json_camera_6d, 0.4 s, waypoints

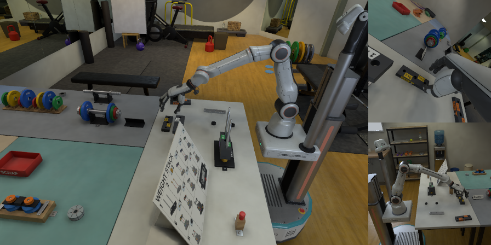R -63 -74 1402, -13 80 59, -98 -19 5, 65, tips 24 54 177, 30 141 178, 6 140 178, -14 53 83, -30 54 77. Base. Camera 807, 3 -83 -56
{"arm": {"position": [-0.063, -0.074, 1.402], "rotation": [-0.146, 0.571, -0.808, -0.981, -0.187, 0.045], "gripper": 0.065, "thumb": [0.024, 0.054, 0.177], "index": [0.030, 0.141, 0.178], "middle": [0.006, 0.140, 0.178], "ring": [-0.014, 0.053, 0.083], "little": [-0.030, 0.054, 0.077]}, "base": [0.000, 0.000, 0.000]}

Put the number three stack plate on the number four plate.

{"arm": {"position": [-0.072, -0.014, 1.393], "rotation": [-0.147, 0.572, -0.807, -0.980, -0.193, 0.042], "gripper": 0.065, "thumb": [0.024, 0.055, 0.177], "index": [0.030, 0.141, 0.178], "middle": [0.006, 0.141, 0.178], "ring": [-0.014, 0.054, 0.083], "little": [-0.029, 0.054, 0.078]}, "base": [0.000, 0.000, 0.000]}
